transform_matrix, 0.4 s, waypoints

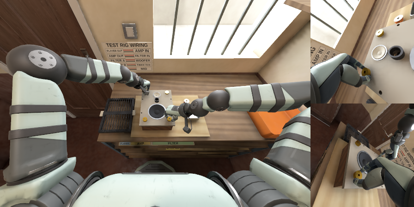R 382 -80 127, 0 1 -100, 54 84 1, 10, tips 13 24 104, 13 56 105, 6 38 54, -8 35 48. L 574 58 124, -1 1 -100, -88 47 2, 10, tips 12 -23 104, 13 -55 105, 6 -37 54, -9 -35 48. Base. Head 0 55. Camera 127 -1 636, 57 0 -82, 0 -100 0
right matrix: -0.841 0.540 0.000 0.382 0.540 0.841 0.007 -0.080 0.004 0.006 -1.000 0.127; gripper: 0.010; thumb: 0.013 0.024 0.104; index: 0.013 0.056 0.105; middle: 0.006 0.038 0.054; ring: -0.008 0.035 0.048
left matrix: -0.473 -0.881 -0.012 0.574 -0.881 0.473 0.012 0.058 -0.005 0.017 -1.000 0.124; gripper: 0.010; thumb: 0.012 -0.023 0.104; index: 0.013 -0.055 0.105; middle: 0.006 -0.037 0.054; ring: -0.009 -0.035 0.048
base: 0.000 0.000 0.000
head: 0.002 0.960

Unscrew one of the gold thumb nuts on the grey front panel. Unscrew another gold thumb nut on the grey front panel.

right matrix: -0.968 -0.252 0.002 0.381 -0.252 0.968 0.002 -0.080 -0.002 0.001 -1.000 0.126; gripper: 0.000; thumb: 0.012 0.035 0.101; index: 0.015 0.039 0.100; middle: 0.006 0.038 0.053
left matrix: 0.314 -0.949 -0.011 0.575 -0.949 -0.314 0.011 0.057 -0.013 0.007 -1.000 0.125; gripper: 0.000; thumb: 0.014 -0.036 0.100; index: 0.014 -0.042 0.101; middle: 0.005 -0.037 0.054
